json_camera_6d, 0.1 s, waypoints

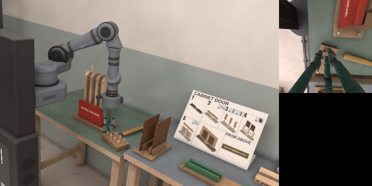R -175 194 1478, -13 93 34, -16 -36 92, 22. Base. Camera 1503, 12 -93 -34
{"arm": {"position": [-0.175, 0.194, 1.478], "rotation": [-0.978, -0.067, -0.195, -0.159, -0.360, 0.919], "gripper": 0.022}, "base": [0.000, 0.000, 0.000]}

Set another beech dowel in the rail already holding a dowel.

{"arm": {"position": [-0.175, 0.199, 1.476], "rotation": [-0.978, -0.079, -0.191, -0.150, -0.361, 0.920], "gripper": 0.022}, "base": [0.000, 0.000, 0.000]}
